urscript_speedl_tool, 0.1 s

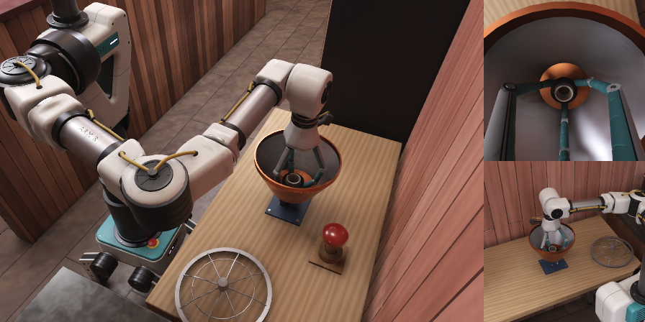R 138 698 617, -1 100 1, 11 1 -99, 49, tips 0 -31 198, 26 14 199, -28 17 200. Camera 793, 0 71 70, 100 0 0

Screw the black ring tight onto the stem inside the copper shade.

speedl(in_tool([-0.002, -0.001, -0.022, -0.01, -0.01, -0.14]), a=5)
rq_move(182)
set_thumb([0.000, 0.000, 0.000])
set_index([0.000, 0.000, 0.000])
set_middle([0.000, 0.000, 0.000])
